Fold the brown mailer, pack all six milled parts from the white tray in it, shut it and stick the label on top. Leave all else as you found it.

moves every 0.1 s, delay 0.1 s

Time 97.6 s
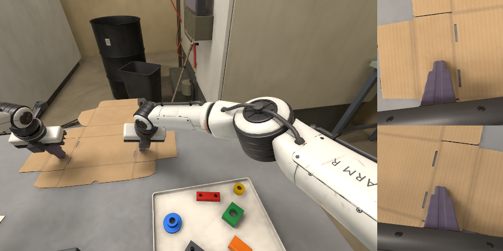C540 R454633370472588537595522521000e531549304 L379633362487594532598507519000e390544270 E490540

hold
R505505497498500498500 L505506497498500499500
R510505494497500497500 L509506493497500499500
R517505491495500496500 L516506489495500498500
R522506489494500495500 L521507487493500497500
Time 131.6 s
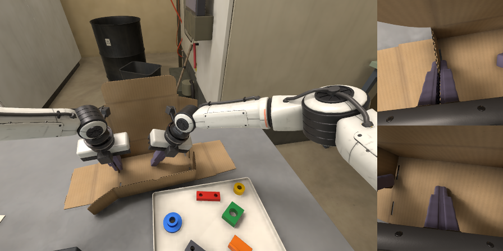C540 R468633352452587513586543527000e561547310 L439630345493596526597500525003e400531278 E490540

L501516503
L500513503
L500512502496501499500
L500512502493501498500
L500512501490501498500
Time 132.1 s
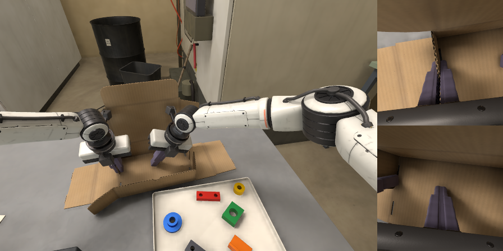C540 R468633353452587514586543527000e561547311 L439633346494597523597500525003e401533279 E490540

L501512501489502497500
L501512501491502498500
L501512501494501498500
L501511501496501499500
hold
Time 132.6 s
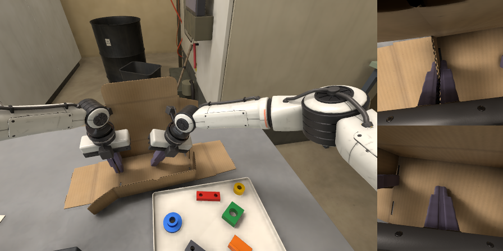C540 R468633352452587514586543527000e561547311 L439634346498599510597500525003e404537281 E490540

L501511501
hold
R503511500 L501511501499501500490
R505500501
R507485501
R510465502e513475501
R511450504e515468500
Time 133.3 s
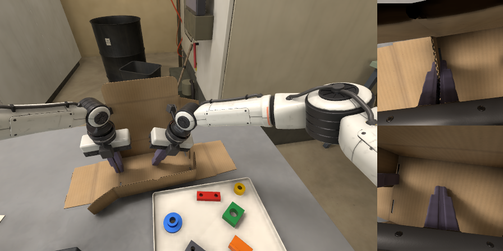C540 R469630352453588513587542527000e563545310 L439633345497600509597500525003e405537280 E490540

R521452506498500497500
R534460508497499494500
R547477509495499491500
R556492511494499489500e517489496
R560500512494499488500e514493497
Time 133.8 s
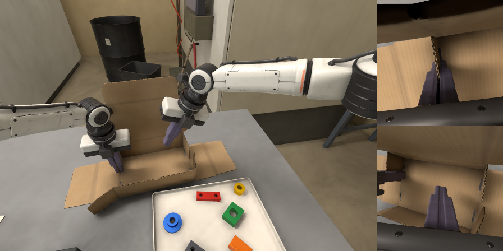C540 R484608355460591510589536526000e573532309 L439634346498600509597500525002e405537280 E490540

R560501511494498487500e511495497
R560504511494498487500e509497497
R559508512495499487500e507499498
R557517512497499488500e507503499
R553527511499500489500e507508500
